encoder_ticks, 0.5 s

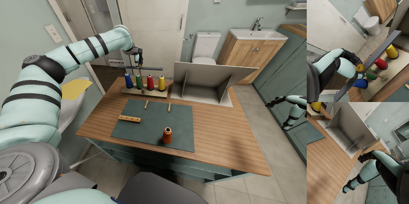R joints 102 95 -92 123 -121 60 -146, 488 -291 233, 0 0 -100, 99 15 0, 81, tips 13 -10 103, 18 89 104, 3 90 105. L joints 87 71 -67 81 95 -76 61, 641 330 252, 0 0 -100, -100 -10 0, 21, tips 13 -22 104, 20 -55 105, 6 -56 106. Torso joints 235. Base. Camera 142 30 558, 61 27 -74, 36 -93 -5
3204,3130,1004,3447,675,2733,384,81,13,-10,103,18,89,104,3,90,105,3033,2855,1284,2975,3132,1179,2746,21,13,-22,104,20,-55,105,6,-56,106,235,0,0,2048

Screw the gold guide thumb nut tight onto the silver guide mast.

3204,3130,1004,3448,675,2734,384,81,13,-10,103,18,89,104,3,90,105,3022,2857,1299,2966,3153,1197,2675,2,15,-46,96,19,-44,101,5,-44,100,235,0,0,2048
